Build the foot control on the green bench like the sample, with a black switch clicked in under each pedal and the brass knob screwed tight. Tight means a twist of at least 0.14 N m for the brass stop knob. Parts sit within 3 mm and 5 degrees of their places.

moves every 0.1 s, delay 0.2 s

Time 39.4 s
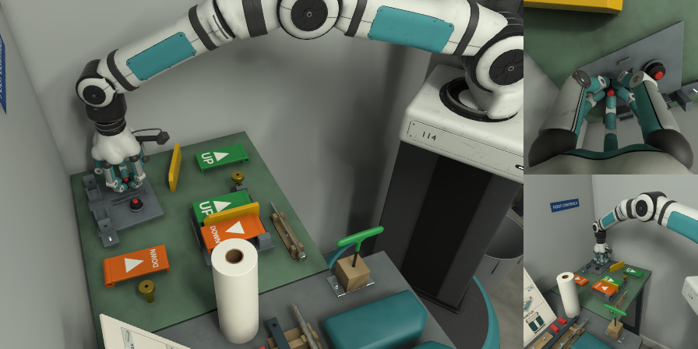C543 R425683440500600500423500437017t500484645i515495644m510513645r491514645l484495645e519581441

Rt500500499i500500499m500500499r500500499l500500499
Rt500500499i500500499m500500499r500500499l500500499
Ri500500499m500500499r500500499l500500499
Rt500498499i502500499m501502499r499502499l498500499
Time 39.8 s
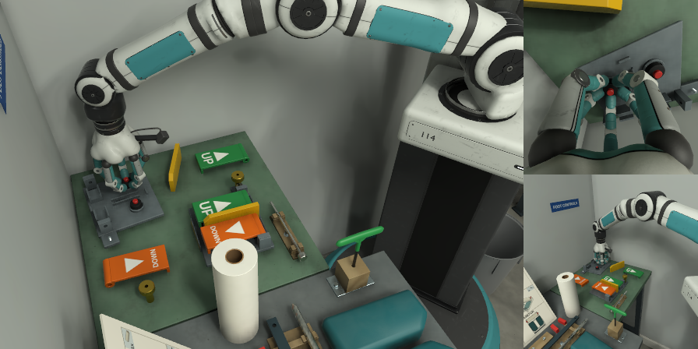C543 R425683440500600500423500437021t500481645i518494645m511515646r489515645l482494646e519581441

Rl498499499
Rt500498500r499502500
Ri502499501m502503501l498499501
R502498500t500498501i502499501r498502501l498499501
R502494500t500498501i503499502m502503501r498502501l498499501
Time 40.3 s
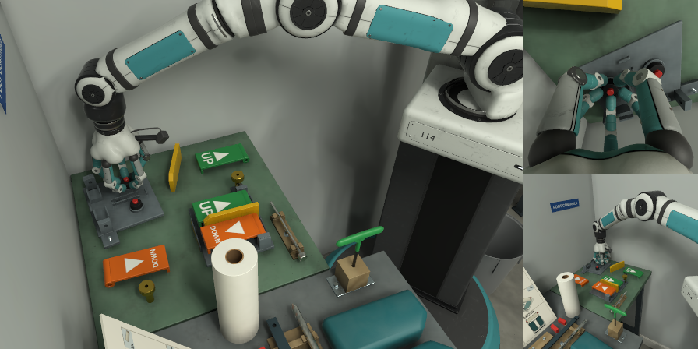C543 R425682440500600500423500437026t500479645i519494644m512517645r488517645l480493645e520581441

R501490500t500499502m500501501r498502502l499500501
R501490501t500498501r499501501
R501492501t500507497i490503496m493490495r506491496l511504495
R502495500t500501500i500500501m500499500r500500501l501500500
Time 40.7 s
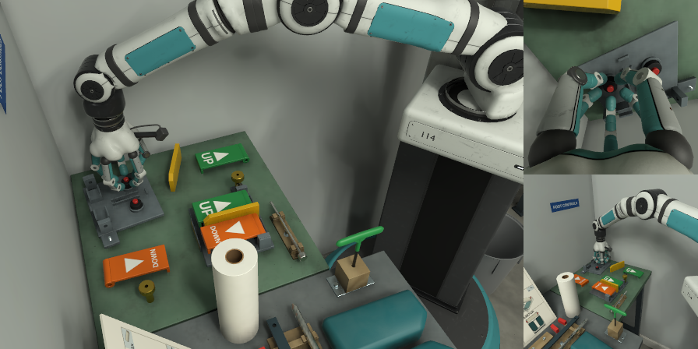C543 R425679440500600500423500436031t500477647i522493646m513519646r486519646l478493646e520579441

Rt500502499i498501499m499498499r501498499l502501499
Rt500510496i487504493m492489493r508489493l513504493
Rt500499501i501500501m501502501r500501501l498499501
Rt500500502i501500503m501502503r499501503l498500503
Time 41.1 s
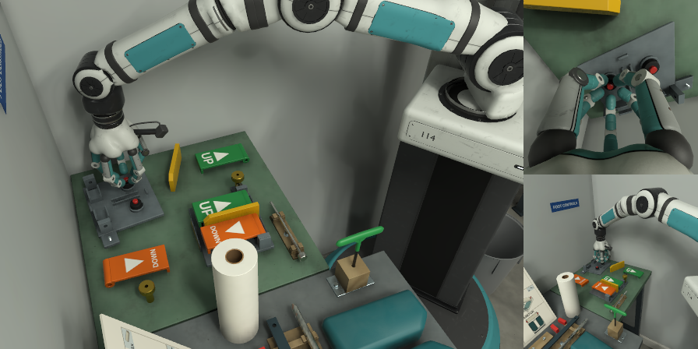C543 R425679440500600500423500437018t500482644i516495643m509513643r490514644l485495643e520578441

Rt500499503i504499504m502503504r498503504l496499504
Ri499500502m500499502r501499502l501500502
Rt500504501i497501501m498497501r502497501l503501501
Rt500507496i491503495m495493495r506492495l509503495
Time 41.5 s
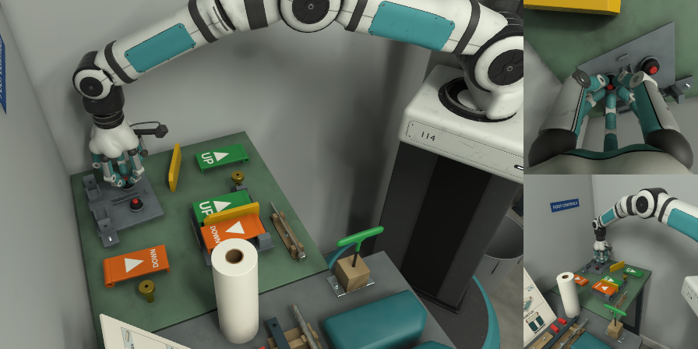C543 R425679440500600500423500437018t500483646i516495646m510514646r490514647l484495646e520578441

Rt500518490i476508484m485480484r515479484l524508484
Rt500502499i497501498m498498498r502497498l503501498
Rt500502500i496501499m498497499r502497499l503501499
Rt500499501i501500501m501500501r499500501l499500501
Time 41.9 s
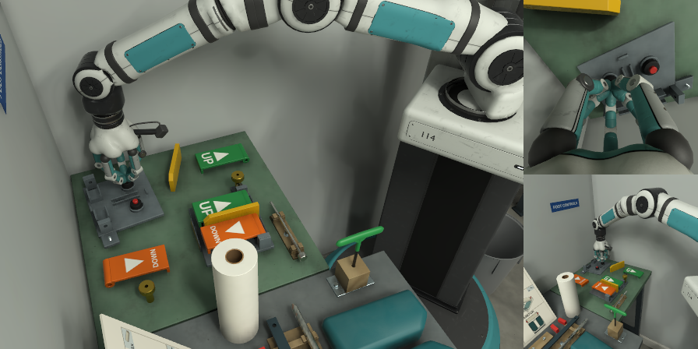C543 R425679440500600500423500437007t500488645i511496645m507509644r493509645l489496644e520578441

hold
R501502501t500497501i503499502m502502502r498502502l497499502
R501505501t500498501
R501507500
R502509500r499502501
R503512500
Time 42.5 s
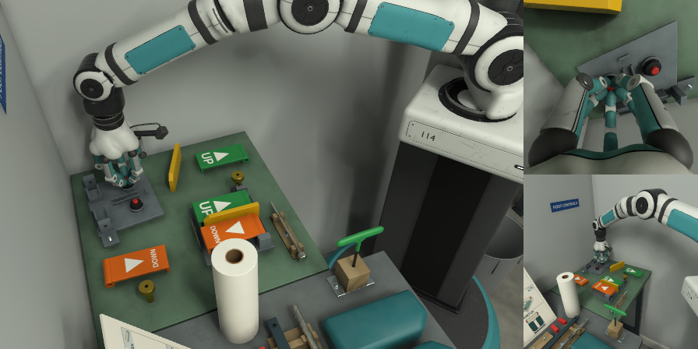C543 R425680440500600500423500437010t500486646i513495647m508511646r493509645l487495646e520579441

R503514500
R502515500r498503502
R503516500r498504503
R503517501r498505503l500501500
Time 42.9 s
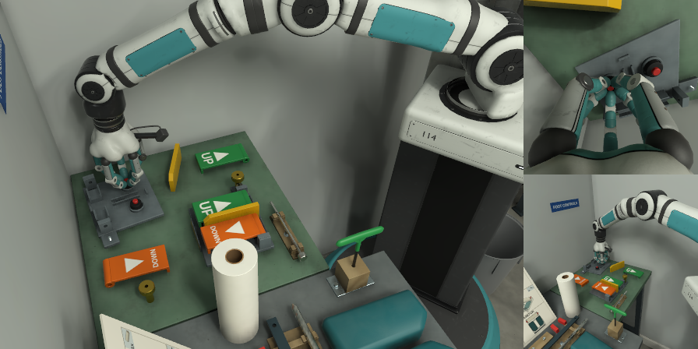C543 R425681440499600500423499437010t500486647i514495646m508511646r493509644l487495646e520580441

Ri500501500r497506504
Ri500501501r497506505
Rr497506505
Ri499502501r497507505
R503517500r496508505
R503516500r496508506l500501501
R503511500r496509506
R503504500
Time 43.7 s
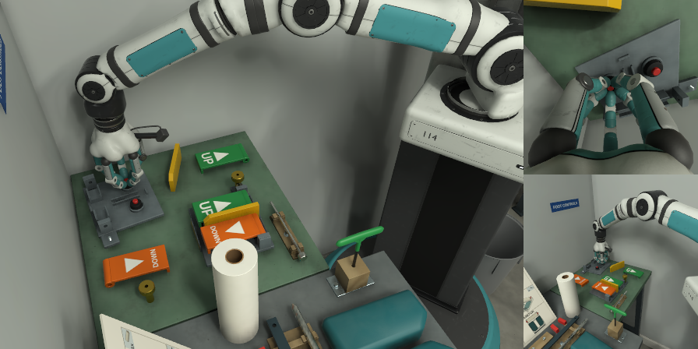C543 R425681440499600500423499437010t500486646i513495646m509511646r493509645l486495647e520580441

R506492499t500501500r495510506
R511481496
R519475493i500500499r499501500l500500499
R525478491r502495497
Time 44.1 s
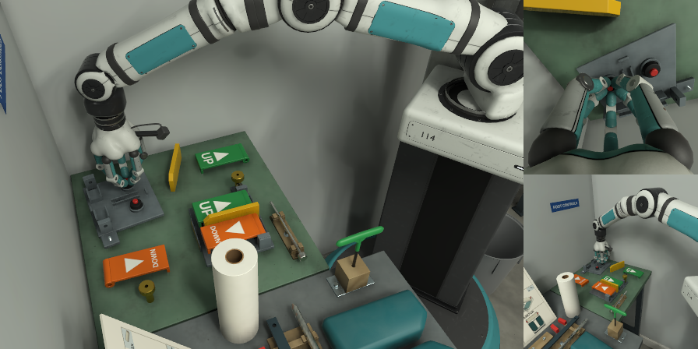C543 R427677440500600500423500437016t500486647i513496647m509511646r489517650l486496647e521575441

R522485492t500499500r503494496
R515491494i500499500
R508495498
hold
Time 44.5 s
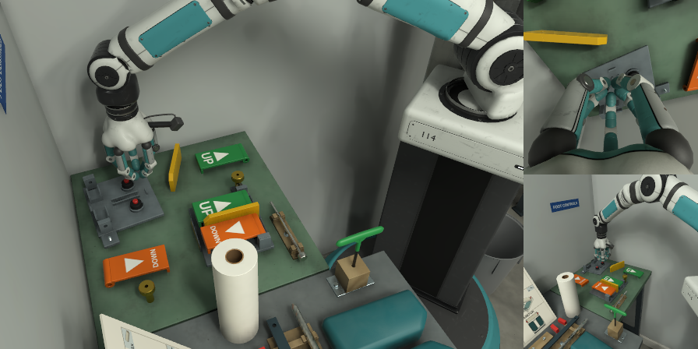C543 R436671436500600500423500436013t500486647i513496646m509511646r491512647l487496646e527562440

hold
hold
Rt500497502i506498503m502503502r498503502l495498502
R501499500t500478507i529491508m513518507r487517507l471490508
Rt500452507i567479502m528539507r472539507l440480504
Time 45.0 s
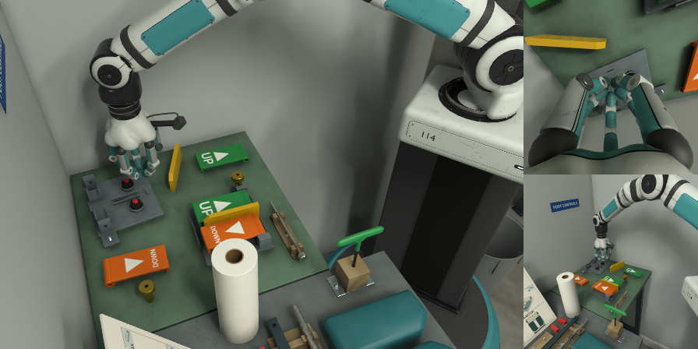C543 R436670436500600500423500437013t500486647i513495646m509511646r492512647l486496646e527562440

Rt500441501i584473485m537552500r465547502l421474490
Rt500450494i563480482m529541496r468543494l434478480
Rt500469492i534489483m520527492r480528492l461487480
Rt500486495i513496491l483495488
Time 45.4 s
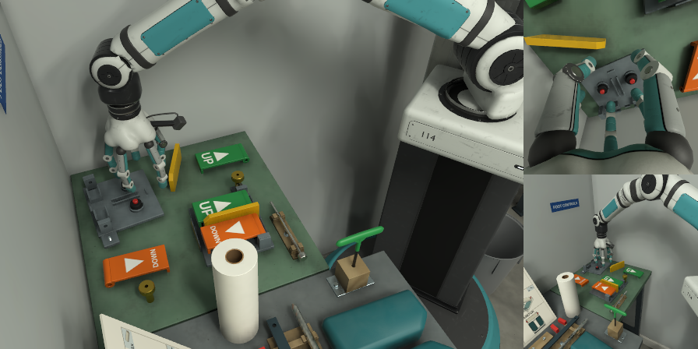C543 R436670436500600500423500437118t500431653i585472648m539554654r462552654l418473650e527562440

Ri505498496l491497493
Ri505498495
Ri504498496l496499496
R504495502500504500500t500508500i507498493m498498500r502497500l495498495
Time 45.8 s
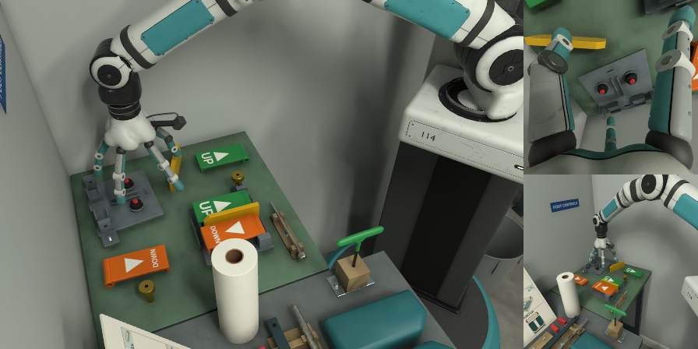C543 R436670436500600500423500437158t500410647i605466636m553572647r448572647l393465634e527562440

R508489505500510500500t500512500m496495500r504495500l496499496
R515479510500520500500t500511500m494493500r505492500
R523471516500531500500t500508499m494492499r505492499
R532472522500539500500t500506499m494492499r505492499
